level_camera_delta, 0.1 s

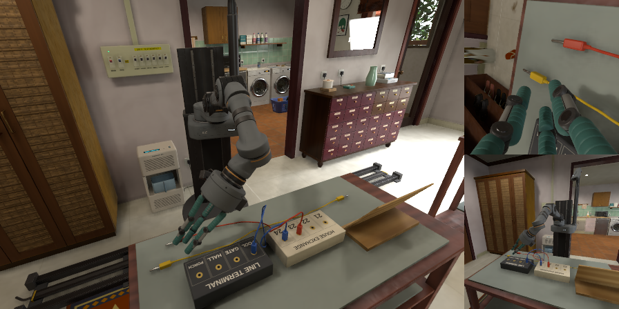R -141 450 413, -62 73 -28, 5 39 92, 27. Base. Camera 521, -2 44 90, 100 4 0

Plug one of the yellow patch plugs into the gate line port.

R494513498500495515500 B500500500
